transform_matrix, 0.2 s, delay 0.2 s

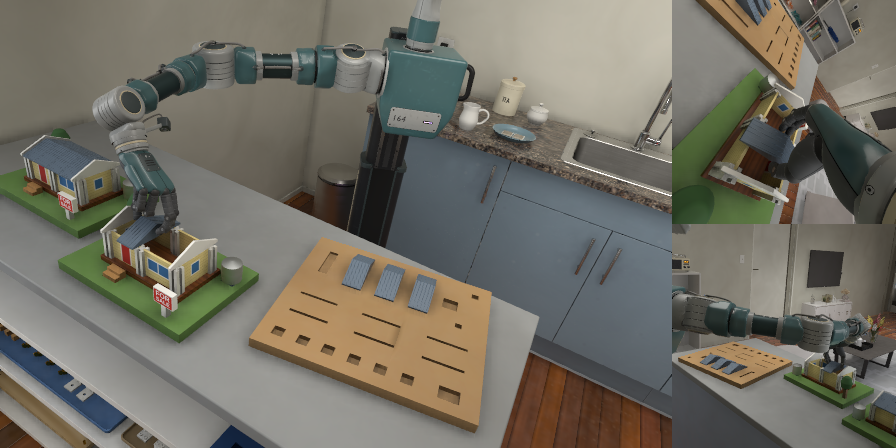R 507 -547 983, 18 -13 -97, 51 86 -2, 52, tips 15 13 124, 24 80 125, 7 81 126, -10 41 61, -21 40 55. Base. Camera 1323 -265 1538, -85 9 -53, 1 99 15
matrix: -0.843 0.506 0.183 0.507 0.490 0.863 -0.127 -0.547 -0.222 -0.018 -0.975 0.983; gripper: 0.052; thumb: 0.015 0.013 0.124; index: 0.024 0.080 0.125; middle: 0.007 0.081 0.126; ring: -0.010 0.041 0.061; little: -0.021 0.040 0.055
base: 0.000 0.000 0.000

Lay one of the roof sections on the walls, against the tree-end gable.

gripper: 0.064; thumb: 0.015 0.006 0.124; index: 0.024 0.087 0.125; middle: 0.007 0.087 0.126; ring: -0.010 0.041 0.066; little: -0.022 0.039 0.059
